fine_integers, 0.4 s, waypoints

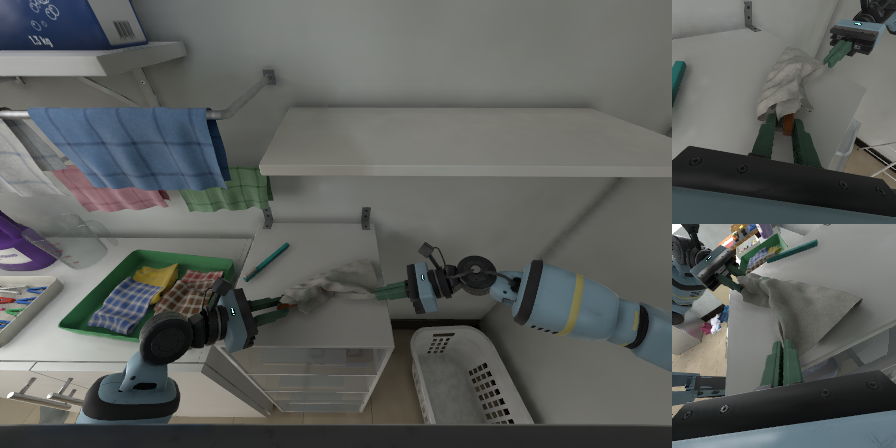R 435 -109 902, 7 88 -47, 95 -20 -22, 2. L 398 129 907, 48 -75 -46, -84 -54 0, 22. Base. Head 0 43. Camera 152 0 1398, 73 0 -68, 0 -100 0
43544,-10904,90217,-17739,-12554,-8395,228,39826,12949,90733,20394,-11227,12387,2201,0,0,0,5,7489

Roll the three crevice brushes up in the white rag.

43533,-10884,90198,-17738,-12555,-8393,549,39429,13991,90815,20307,-11306,12320,0,13,-2,0,-15,7485
